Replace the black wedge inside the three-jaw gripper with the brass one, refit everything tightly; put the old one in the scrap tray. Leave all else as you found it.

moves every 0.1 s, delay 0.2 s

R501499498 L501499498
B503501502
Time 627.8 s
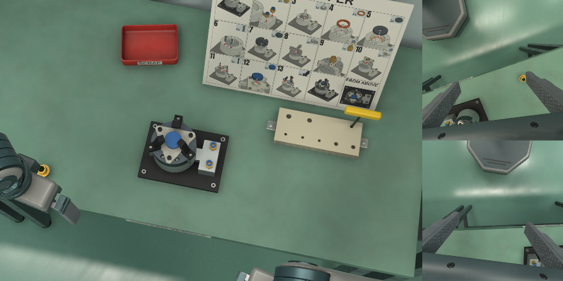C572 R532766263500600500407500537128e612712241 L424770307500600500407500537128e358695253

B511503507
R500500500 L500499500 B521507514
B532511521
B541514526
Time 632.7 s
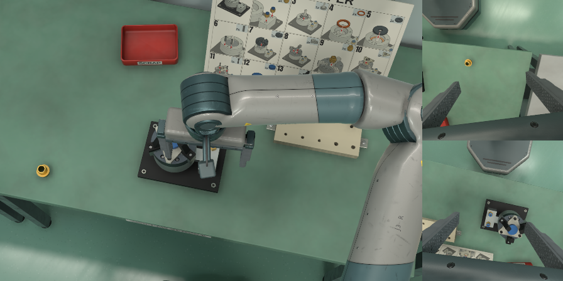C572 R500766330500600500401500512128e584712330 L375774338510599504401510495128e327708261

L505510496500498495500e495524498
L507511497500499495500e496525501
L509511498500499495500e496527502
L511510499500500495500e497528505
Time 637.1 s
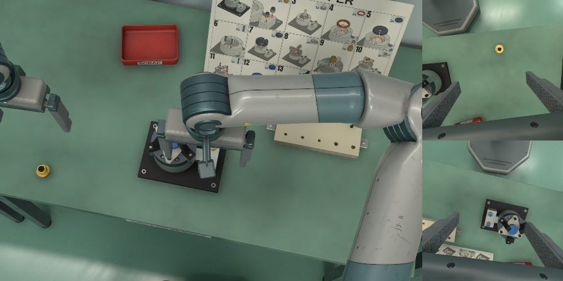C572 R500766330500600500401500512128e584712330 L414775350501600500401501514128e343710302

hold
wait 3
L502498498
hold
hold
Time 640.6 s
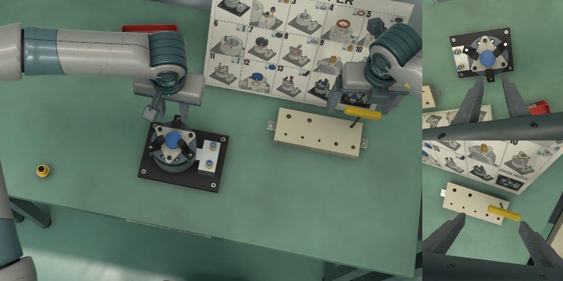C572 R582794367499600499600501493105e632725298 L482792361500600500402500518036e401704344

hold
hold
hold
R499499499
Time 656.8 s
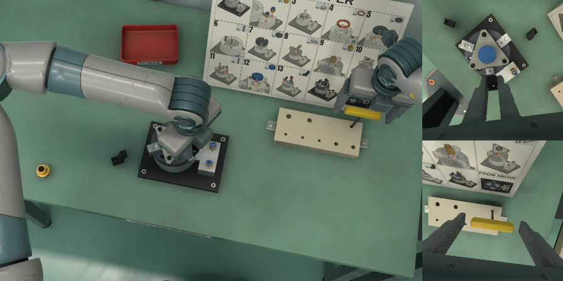C572 R587808369498600502598502481105e634732296 L494797344500600500565500576017e410713348

L554513488
L543531491e545522504
L532548494e536532504
L521561496e526540504
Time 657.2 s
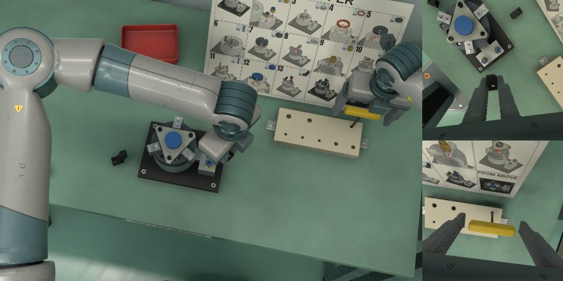C572 R587811369498600502598502481105e634733296 L513796340499600500565501576017e430713350

L512567497e519544503
L506564498e512541502
L502557498
L500544499
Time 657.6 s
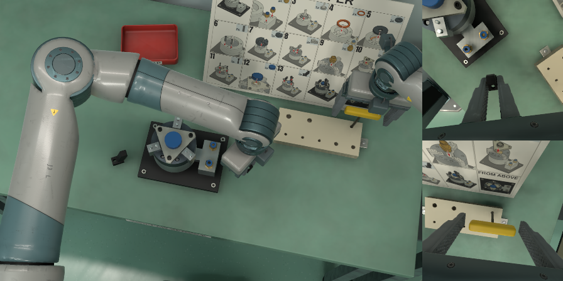C572 R587811369498600502598502481105e634733296 L522814339499600500565501576017e441725351

L499531499
L499517499
hold
hold
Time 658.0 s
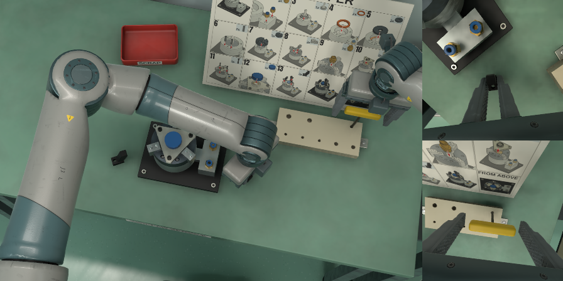C572 R587811369498600502598502481105e634733296 L523831338500600500565500576017e444736351

hold
R499499499500500500460 L498499499500500500518
R499499499500500500460
R499499499500500500460
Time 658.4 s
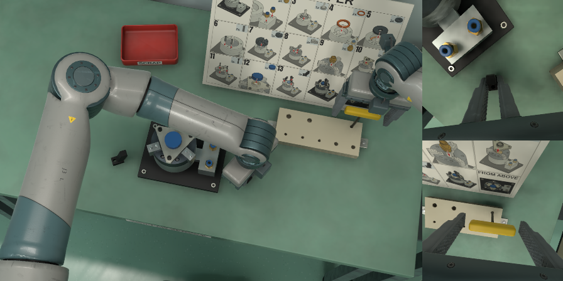C572 R587811369498600502598502481105e634733296 L523833338500600500565500576017e444737351

hold
hold
R499499499500500500460
R499498499500500500490 L500498499
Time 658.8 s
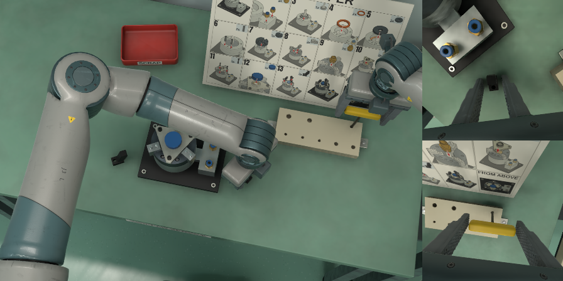C572 R587811369498600502598503481079e634733296 L523833338500600500565500576035e444737351

R499493499500500500490 L500491499
R499486499500500500490 L499480499
R499474499 L499463500
R498462498 L497448499e492467500
R497448498499499499500 L494436500500499500500e489459499
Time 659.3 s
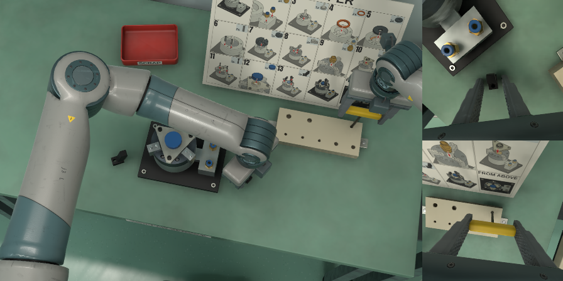C572 R587809369498600502598503481079e634733296 L523831338500600500565500576035e443736351

R495439498499497499500 L488432500500498500500e482456498
R489434498499493498500 L477436502500497500500e474459497
R483436497499489498500 L464445504500495500500
R473449495499483498500 L450462506500493500500
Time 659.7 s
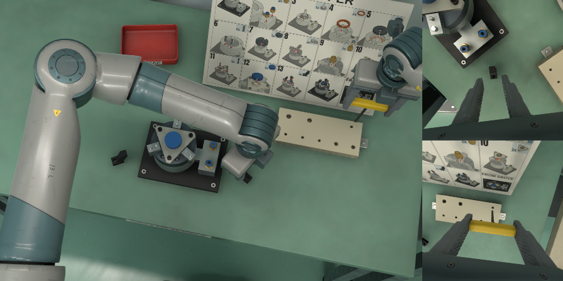C572 R587797368498600501598502482079e634726296 L522815339500600500565500576035e440723351

R464464493499478499500 L439478508499491500500
R454481492499472499500 L432492508499489500500
R448491492499468500500e478493522 L429497509499489501500e431499491
R444497491500465500500 L428499509500489501500e430499486
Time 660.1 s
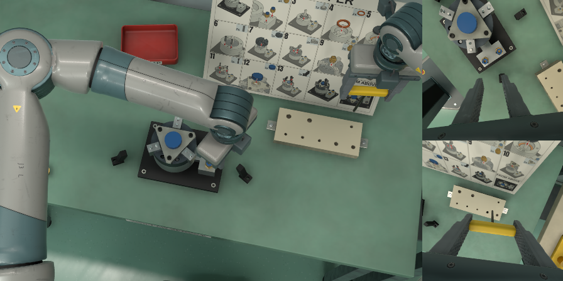C572 R579777367500600501600500499079e630718299 L507797341501600501559499581035e424713350

R442499491500464501500 L428499509500489501500e431499482
R442499490500464501500 L428499509500489500500e430501477
R442499490500464500500 L428499509500489500500
R442499490500464500500 L428500509500489501500
